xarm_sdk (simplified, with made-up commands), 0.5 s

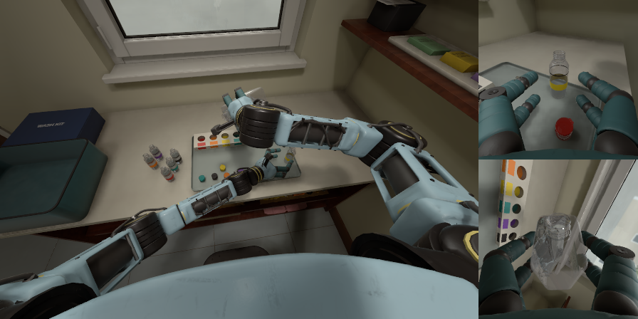R 520 -63 280, 86 7 -51, 46 33 82, 50, tips 19 -33 131, 19 33 131, -19 33 131, -19 -33 131. L 459 -239 61, 46 -86 -21, -88 -47 0, 52, tips 18 34 131, 19 -34 131, -19 -35 131, -19 34 131. Base. Head -8 56. Camera 124 -12 603, 55 -8 -83, -14 -99 0
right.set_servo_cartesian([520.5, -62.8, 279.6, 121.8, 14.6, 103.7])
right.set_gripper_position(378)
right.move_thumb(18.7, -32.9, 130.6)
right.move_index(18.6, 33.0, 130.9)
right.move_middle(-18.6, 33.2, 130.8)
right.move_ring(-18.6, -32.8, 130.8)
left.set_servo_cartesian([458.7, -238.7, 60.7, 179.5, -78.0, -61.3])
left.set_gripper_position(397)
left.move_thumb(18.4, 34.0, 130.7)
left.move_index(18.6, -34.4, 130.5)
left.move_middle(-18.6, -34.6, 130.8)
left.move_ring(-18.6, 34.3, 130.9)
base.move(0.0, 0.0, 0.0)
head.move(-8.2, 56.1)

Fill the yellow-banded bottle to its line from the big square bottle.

right.set_servo_cartesian([520.2, -62.5, 280.1, 121.8, 14.7, 103.7])
right.set_gripper_position(268)
right.move_thumb(18.6, -14.0, 126.6)
right.move_index(18.6, 5.9, 123.1)
right.move_middle(-18.6, 5.1, 122.8)
right.move_ring(-18.6, -4.9, 122.7)
left.set_servo_cartesian([462.7, -247.6, 48.0, 180.5, -77.6, -62.4])
left.set_gripper_position(396)
left.move_thumb(18.4, 34.6, 130.8)
left.move_index(18.6, -34.4, 130.6)
left.move_ring(-18.6, 34.2, 130.9)
